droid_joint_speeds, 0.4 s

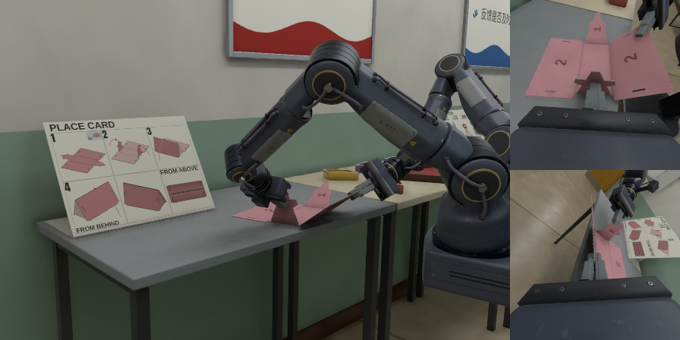R joints 25 43 25 132 113 32 -68, 408 -10 65, 39 84 -37, 62 5 78, 2. L joints 30 44 16 86 26 61 61, 519 179 60, 5 -82 -58, -100 -6 0, 0. Torso joints 427. Camera -172 1211 365, 59 -79 -17, -80 -60 0

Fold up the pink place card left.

[-0.11, -0.22, 0.11, -0.35, -1.46, -0.36, 2.31, 1.00, 0.00, 0.00, 0.00, 0.00, 0.00, 0.00, 0.00, 1.00, -0.002]
